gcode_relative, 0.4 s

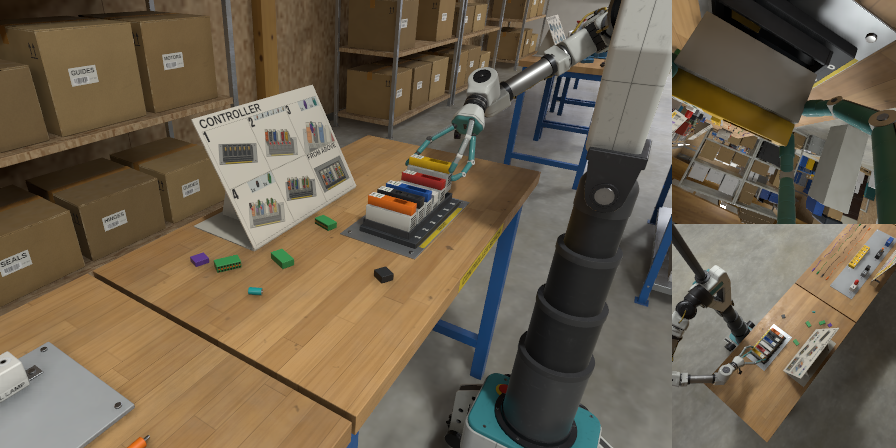R 354 -109 958, -4 81 -59, -100 -3 3, 87, tips 0 -107 195, 18 13 200, -17 13 199. Base. Camera -15 967 1398, 48 -74 -48, -83 -55 2

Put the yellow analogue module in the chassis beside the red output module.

G91 G1 X-0.1 Y-0.5 Z-8.8 A0.3 B0.4 C0.4 S72.8
